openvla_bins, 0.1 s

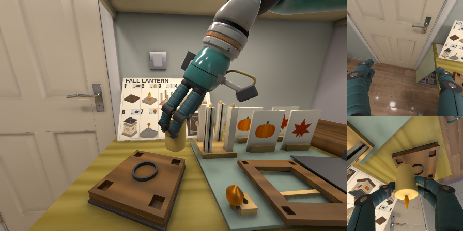R 9 18 248, -41 80 44, -49 22 -84, 38, tips 0 -27 145, 12 27 147, -12 28 147. L -472 -127 89, -16 44 89, 98 -6 20, 126, tips 0 75 145, 12 -74 147, -12 -74 147. Base. Head 0 14. Camera 215, 0 -97 -24

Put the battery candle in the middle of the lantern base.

113 132 126 127 116 125 46 128 128 128 128 128 128 128 128 128 128 128 128 128 128 128 255 128 128 128 128 128 128 128 128 128 128 128 128 128 128
